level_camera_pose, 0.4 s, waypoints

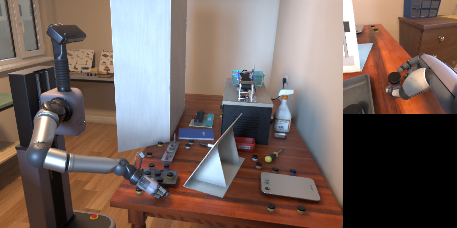R -22 658 998, 61 67 42, 57 0 -82, 25, tips 13 13 104, 13 65 105, 5 36 63, -9 34 56. Base. Camera 676, 0 32 95, 100 -1 0
R495665500561567542557500418025t500500500i500500500m500500500r500500500 B500500500

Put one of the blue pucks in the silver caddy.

R495665500561567542557500418014t500507500i500493500
